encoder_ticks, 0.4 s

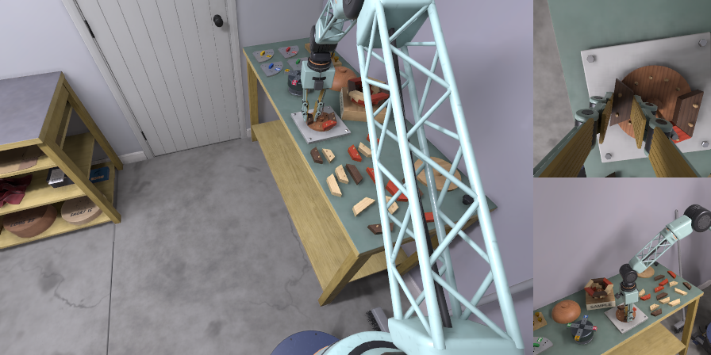R joints -6 62 67 0 50 -1, 1015 100 60, 1 0 -100, 12 -99 0, 29. Torso joints 222. Base. Camera 55 217 795, 62 6 -78, 9 -100 0
1982,2757,2812,2047,2617,2035,29,222,0,0,2048

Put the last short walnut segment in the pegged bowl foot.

1982,2757,2813,2047,2616,2035,44,222,0,0,2048
